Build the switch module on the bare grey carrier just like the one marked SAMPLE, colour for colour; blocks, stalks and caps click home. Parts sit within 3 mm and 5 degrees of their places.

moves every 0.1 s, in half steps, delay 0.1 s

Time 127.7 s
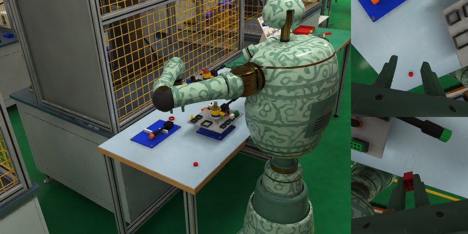C528 R583702678500600501508499600015e642649724 L492693622502600499598498518043e483639550

R453476450e429486480
R466484466
R481492482
hold
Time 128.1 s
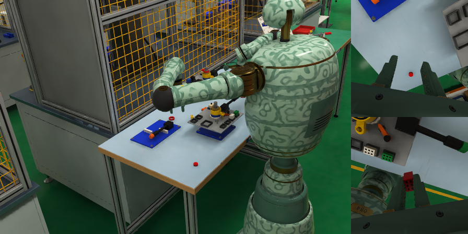C528 R573697668500600501509499600015e625645720 L492693622502600499598498518043e483639550

hold
hold
hold
hold
B500500502
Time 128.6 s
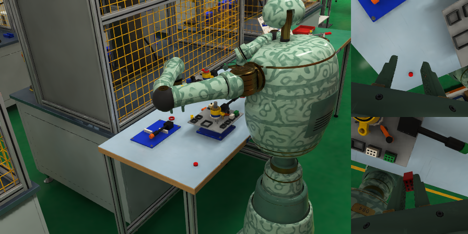C528 R573697668499600500509500600015e624644720 L492693622502600499598498518043e483639550

B500498508
B500495517
B500492527
B500489537
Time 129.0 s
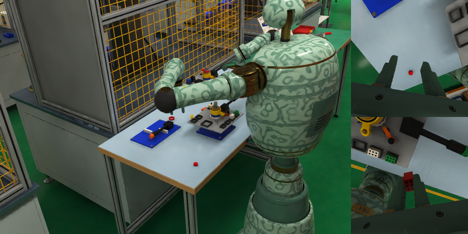C528 R571697668499600500506500600015e621644720 L492693619502600499598498521043e485639548

B501486546
B501484554
B501482560
B501481566
